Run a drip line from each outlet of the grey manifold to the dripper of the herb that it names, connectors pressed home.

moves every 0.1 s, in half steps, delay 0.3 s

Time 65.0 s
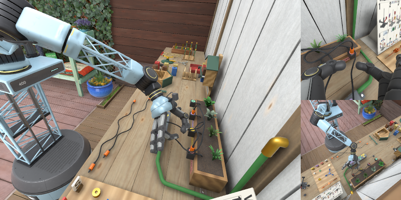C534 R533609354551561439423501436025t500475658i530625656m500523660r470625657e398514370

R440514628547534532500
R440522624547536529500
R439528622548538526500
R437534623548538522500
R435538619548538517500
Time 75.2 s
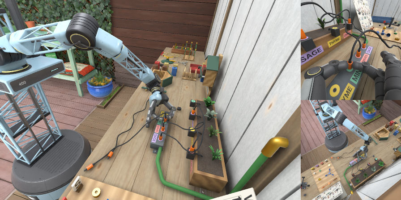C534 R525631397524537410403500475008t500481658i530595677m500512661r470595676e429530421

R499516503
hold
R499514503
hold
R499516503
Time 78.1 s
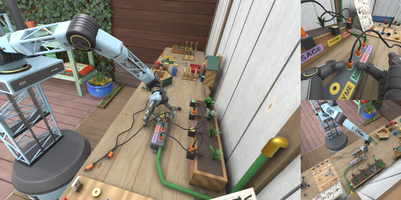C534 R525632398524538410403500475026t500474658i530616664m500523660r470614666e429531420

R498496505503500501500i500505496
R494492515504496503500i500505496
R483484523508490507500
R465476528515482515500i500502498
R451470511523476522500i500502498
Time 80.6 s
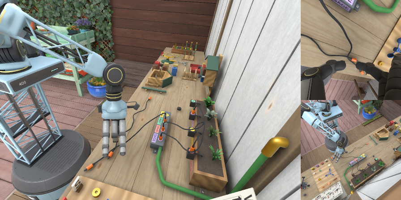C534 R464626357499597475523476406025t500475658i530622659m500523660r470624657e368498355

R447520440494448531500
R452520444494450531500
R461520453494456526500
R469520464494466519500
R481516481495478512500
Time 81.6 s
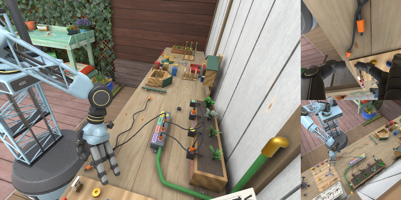C534 R444635334481591462583494445025t500475658i530622659m500523660r470624657e365504349

R498512505500494500500
R496526509500490500500
R495540507500492500500
R497542504500494500500
R499534503
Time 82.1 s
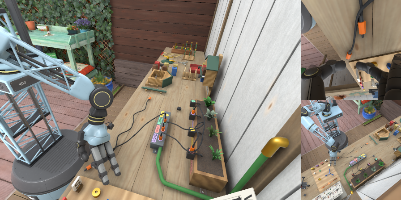C534 R444637335482590461585494447025t500475658i530622659m500523660r470624657e365504349

R499522503
R500508500
Ri500502498
Ri500503497
hold
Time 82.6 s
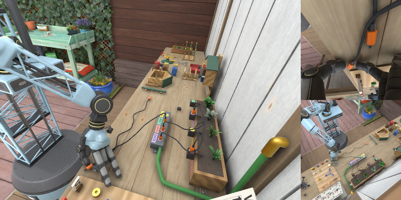C534 R444645336483590461586494450025t500475657i530622659m500523660r470624657e367508348

Rt500501501m500498500
Rt500504501m500495500
R502506499i500502498m500495500
Rt500504501m500495500
Rt500503501m500495500
Rm500495500
Rt500503501m500495500
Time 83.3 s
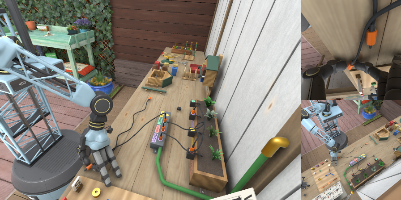C534 R444645336484591461586494450017t500478657i530622659m500518660r470624657e367508348

Rt500502499m500494497
Rt500511494i500499501m500481488r500497503
Rt500518488i500495504m500471477r500493506
Rt500520487i500492507m500469476r500491508
R499504498t500522487i500491507m500468477r500492506
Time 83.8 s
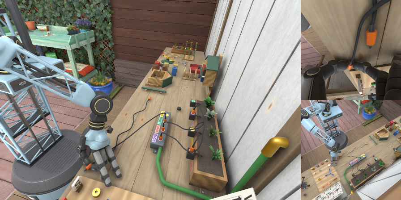C534 R444645336484591461586494450010t500480657i530622659m500513659r470624658e367508348

Ri500492506r500492506
Rt500522486i500492506r500493505
R500502500501502502500i500492506
R506486506502504499500
R516468517503508496500
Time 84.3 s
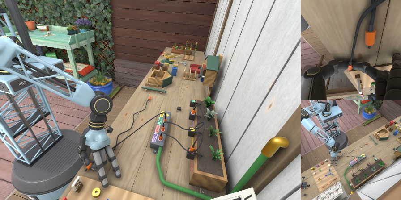C534 R444645336485591460586493450008t500481657i530619662m500512659r470610669e367508348

R544452544506520490500i500492506m500467475r500502499
R574446574511532483500t500519488i500492505m500471480r500501499
R591444589514542475500t500516490i500492505m500475484r500499500e524492519
R592444591514546467500i500493504m500476484r500499500
R591446589513546466500t500518489i500494504m500473482r500496502
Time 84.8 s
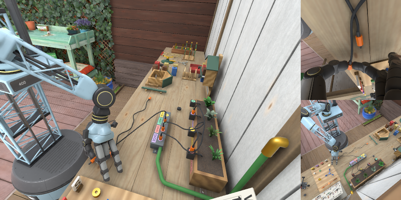C534 R450638342486593465580489441008t500481657i530611668m500513659r470607671e367505349

R593446593512546464500t500520487i500495503m500470479r500495503
R594448594512544464500t500522485i500497501m500467475r500495503
R592450594511542462500i500501499
R595452592509540461500i500500499
R598452593508540459500i500497501
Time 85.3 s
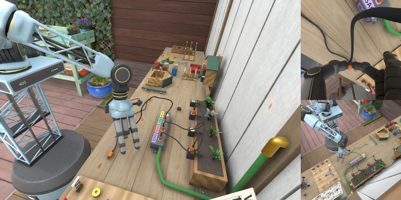C534 R475624366502597478545479413008t500481657i530601674m500513660r470602673e373502356

R600456592508538459500
R601462586505538459500i500495502
R608466582502538458500
R612472581501536456500e562494576
R617476573500534454500e567506577
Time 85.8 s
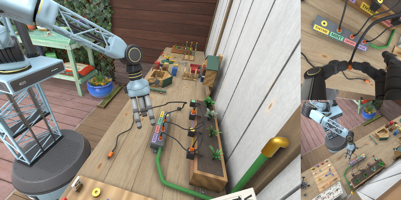C534 R500612389527594479503477403008t500481657i530598675m500513660r470600675e382495368

R617482564498534454500e573518581
R620484562493534454500e580530589
R621488560490534453500e584548593
R621490555489534451500e587562598
R618492550487534450500e588578605
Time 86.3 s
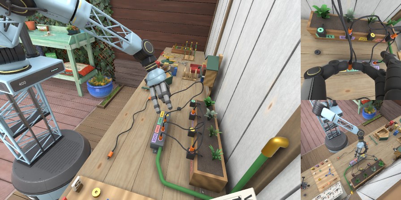C534 R530605408551579466464484408008t500481657i530595676m500513660r470600675e399495387

R611494545484532454500
R597498541484528458500
R570502528486522469500
R540510515490512481500
R518510504
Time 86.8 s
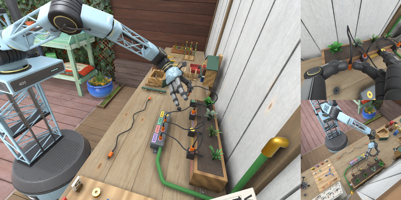C534 R560602421564552443435496424008t500481657i530595676m500513660r470600675e421512412

R505506497m500468476
R501502497499500498500t500519487i500498501m500472481r500499500
Rt500516489i500492503m500476485r500496502
Rt500513492i500492503m500481489r500495502
R499504498496500500500t500511493i500496502m500485492
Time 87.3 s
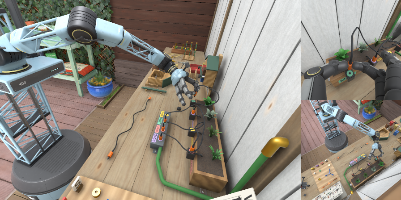C534 R568603424564541435429500429008t500481657i530595676m500513660r470600675e428525425

R499510498488500499500i500502499r500498500
R500516500488500499500i500505498r500499500
R498516501
R498512496
R499514498
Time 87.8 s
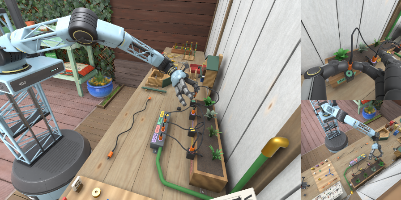C534 R568606424565537433429496429008t500481657i530590678m500513660r470594677e429527427

R500516500i500502499
R500516500
R500512500
R500510500
hold
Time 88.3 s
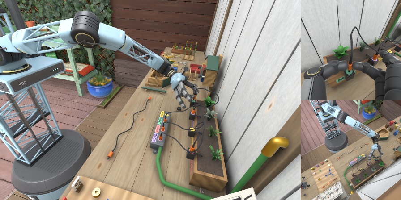C534 R568609424565537433429496430008t500481657i530593677m500513660r470594677e430529428

R500504500
hold
R500504500
hold
R499504498
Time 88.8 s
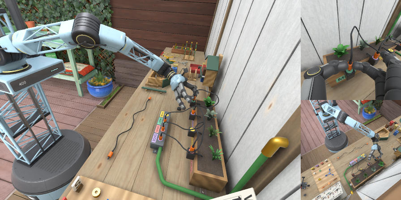C534 R568611424565537433429496430008t500481657i530594676m500513660r470594677e430530428

Rt500513492m500481490
Rt500515490m500478487
Rt500517488m500475484
Rt500519487m500472481
Rt500522485m500468477
R498504501
Rt500522484
R498506501
